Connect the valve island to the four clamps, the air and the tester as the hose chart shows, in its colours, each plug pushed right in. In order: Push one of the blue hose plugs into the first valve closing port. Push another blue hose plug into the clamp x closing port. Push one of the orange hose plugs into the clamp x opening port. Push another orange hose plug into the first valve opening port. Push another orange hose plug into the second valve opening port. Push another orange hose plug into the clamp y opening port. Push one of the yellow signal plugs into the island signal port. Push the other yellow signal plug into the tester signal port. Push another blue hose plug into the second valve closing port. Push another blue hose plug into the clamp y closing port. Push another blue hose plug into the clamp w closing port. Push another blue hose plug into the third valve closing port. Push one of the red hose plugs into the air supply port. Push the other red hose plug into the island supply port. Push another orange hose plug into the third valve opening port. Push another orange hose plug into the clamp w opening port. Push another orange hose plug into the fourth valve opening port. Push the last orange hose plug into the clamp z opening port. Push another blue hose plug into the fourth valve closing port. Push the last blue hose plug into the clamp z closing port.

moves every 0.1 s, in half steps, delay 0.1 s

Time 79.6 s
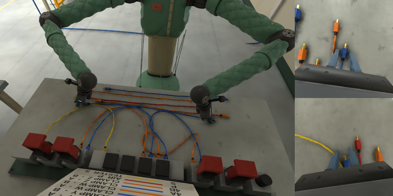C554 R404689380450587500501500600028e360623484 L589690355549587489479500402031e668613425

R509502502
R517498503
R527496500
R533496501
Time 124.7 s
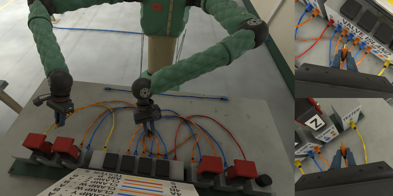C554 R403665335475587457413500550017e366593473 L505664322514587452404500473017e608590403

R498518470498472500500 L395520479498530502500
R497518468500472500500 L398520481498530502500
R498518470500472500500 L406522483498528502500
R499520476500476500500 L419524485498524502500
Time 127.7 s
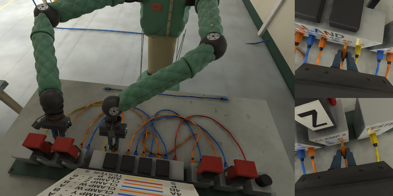C554 R400681319494587451401500513017e371604467 L464681311494587451401500513017e575605403

R501494494 L503496493
R500494492 L502496491
R500496490 L502496491
R502496489 L502496489
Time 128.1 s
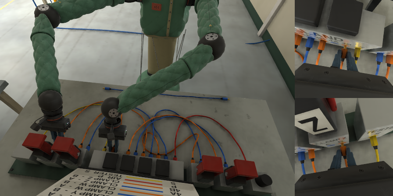C554 R400681318494587451401500512017e372604466 L464681309494587451401500513017e573605403

R502496489 L502496489
R500496490 L502496489
R499496488 L501496487
R499496486 L501496485
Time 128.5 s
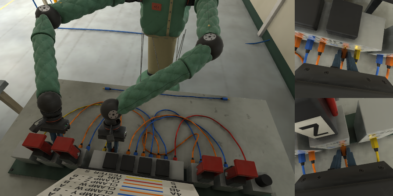C554 R400681316494587451401500512017e373605464 L464681308494587451401500513017e572606403

R499496486 L501496485
hold
hold
R501496494 L501496494
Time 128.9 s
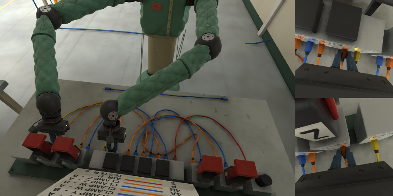C554 R400681315494587452401500512017e374605463 L464681307494587452401501513017e570607404

R502496498 L502496498
R502496502 L502496502
R502496502 L503496503
R503496503
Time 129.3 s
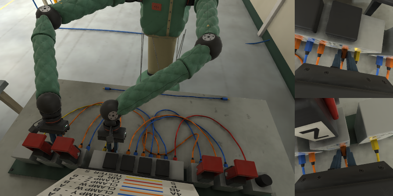C554 R400681315494587451401500513017e374605464 L464681307494587451401500513017e571606404

hold
hold
R502496502500500500514 L505496503500500500514
R502496502500500500507 L505496503500500500507
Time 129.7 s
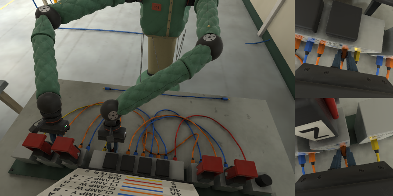C554 R400681315494587451401500513017e373605464 L464681307494587451401500513017e572606403

hold
hold
R503494503 L501494504
hold
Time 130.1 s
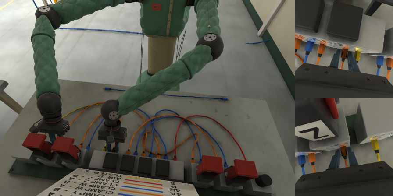C554 R400681315494587451401500513024e373605464 L464681307494587451401500513024e572606403

R503492503 L501492504
R504484507 L504484507
R505472515500502500500 L512474516500498500500
R510464527500508500500 L526464525500492500500
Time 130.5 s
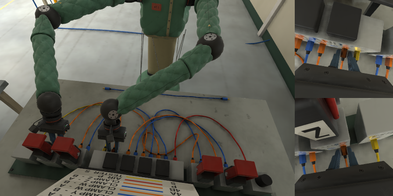C554 R400680316494587451401500513024e373604465 L464679307494587451401500513024e573605403

R517462539500512500500 L546462533498486500500
R521468549500518500500 L568468543498482502500
R523476552500524500500e495488507 L584480548500476502500
R526486556500526500500e498486502 L594484549502472500500
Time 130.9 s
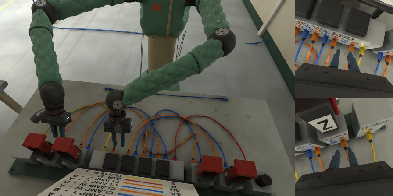C554 R403673324489586451402500522024e369599470 L473673315498586449400500504024e585598402

R524488556500526500500e498492502 L594490549502472500500
R524490556502526500500 L594492549502472500500
R527490558502528500500 L599490550502470500500
R526488556500528500500 L599490550502470500500
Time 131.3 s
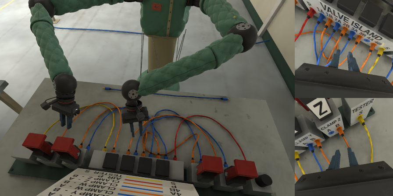C554 R407671334481586453408500539024e366595474 L491671324507586450401499485024e603593403

R526490556500528500500 L599492550502470498500
R526494556502528500500 L597496551502470498500
R527496558502528502503 L599498550500470500503
R526496556500528502500 L599498551500472500500
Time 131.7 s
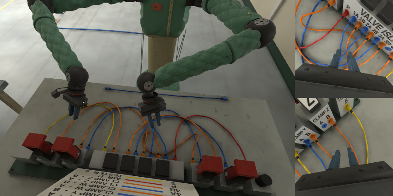C554 R413669346471586459418501558024e364594476 L512669335518586453407500464024e620590405

R527496558500528500500 L601498552502470500500
R526496556500526500500 L597498551502470500500
R527498558502528500500 L597498551502470500500
R527498558502528500500e511500483 L599498550502470500500e560500524
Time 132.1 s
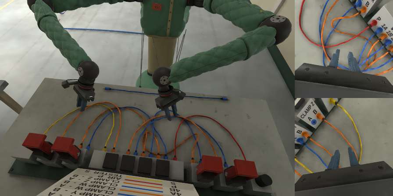C554 R419669360462586466434501575027e364594477 L536669347529587459419499442027e637589410

R526498556500528500500 L599498551500470500500
R526496556500528500503 L597498551500470498503
R527498558502528500500 L599500550502470500500
R527498558502528500500 L599500550502470500500
